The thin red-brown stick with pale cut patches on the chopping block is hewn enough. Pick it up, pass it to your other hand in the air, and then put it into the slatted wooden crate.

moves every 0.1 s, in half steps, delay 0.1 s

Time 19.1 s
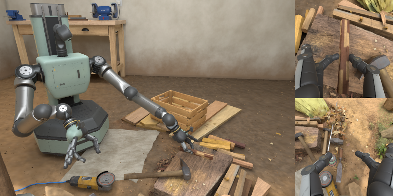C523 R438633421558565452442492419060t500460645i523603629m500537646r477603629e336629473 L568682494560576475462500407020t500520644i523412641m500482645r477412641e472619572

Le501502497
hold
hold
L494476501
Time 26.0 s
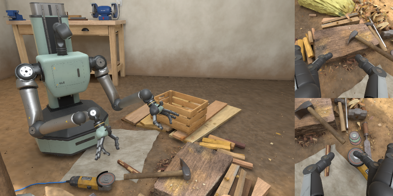C523 R452670477547579459436498423049t500466645i523603629m500533646r477596635e339648499 L531650516554566448422515439059t500539645i523398629m500462647r477398629e443653596

R531556577507500503500r500504496
R537558571504502502500
R541558564504502502500e539494518
R540550550e538498528
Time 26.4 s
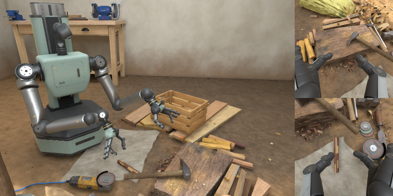C523 R459683493544581461435499424049t500466645i523603629m500533646r477595635e345647500 L532649517554566447422515439059t500539645i523398629m500462647r477398629e444652595

R537542541
R529530529
R519520519
R511510510
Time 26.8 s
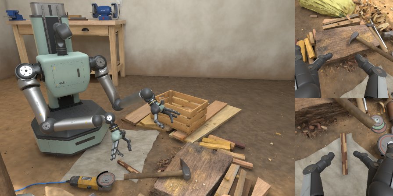C523 R466692501543582462435500424049t500466645i523603629m500533646r477595635e352646504 L532649517554566447423515438059t500539645i523398629m500462647r477398629e444652595

R504502502
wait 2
Lt500503501i500501501m500498501r500501501
Lt500511503i500508506m500489502r500508506
Lt500520503i500518512m500477502r500518512
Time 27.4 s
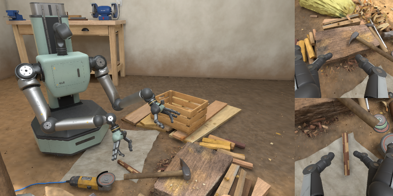C523 R467693502544582462435500424049t500466645i523603629m500533646r477595635e354646505 L532649517554566447423515438061t500540645i523398629m500461647r477398629e444652595

Lt500529501i500524515m500473500r500524515
Lt500526499i500522512m500474498r500522512
hold
Lt500510497m500491498
